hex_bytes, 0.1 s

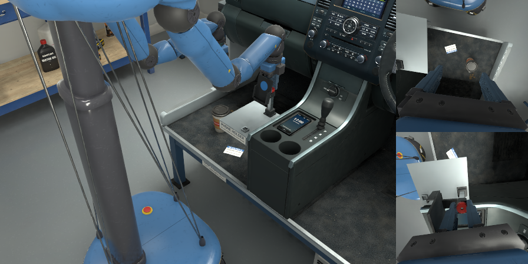R 244 923 1450, 0 100 -1, 72 1 70, 24. L 35 920 1599, 0 100 0, -64 0 77, 88. Base. Camera 1051, -3 61 79, 100 5 0

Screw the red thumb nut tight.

800800800800800800A33800800800800800800116800800800
